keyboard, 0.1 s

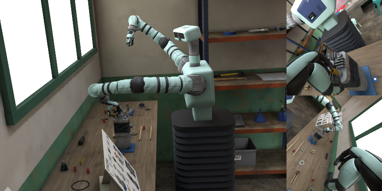R -117 336 2444, -9 100 3, -39 -1 -92, 12, tips 14 22 91, 14 57 92, 6 36 63. L -212 662 1858, 1 100 -2, -86 0 -51, 10, tips 15 -24 91, 14 -55 91, 5 -37 62. Base. Camera 886, -2 28 96, 100 7 0

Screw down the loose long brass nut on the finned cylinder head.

L> q12 x5 index 0 2 -1
